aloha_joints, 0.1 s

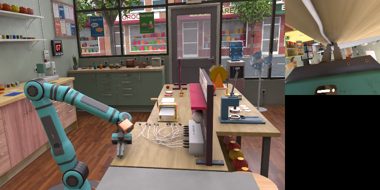R joints -10 -22 139 122 -75 -66, 416 -125 20, 13 -81 -57, 99 15 0, 10. Camera 837 -1277 611, -23 95 -22, 97 23 -4
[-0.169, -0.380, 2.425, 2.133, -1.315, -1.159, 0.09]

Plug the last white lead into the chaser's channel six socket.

[-0.166, -0.427, 2.408, 2.126, -1.275, -1.200, 0.00]
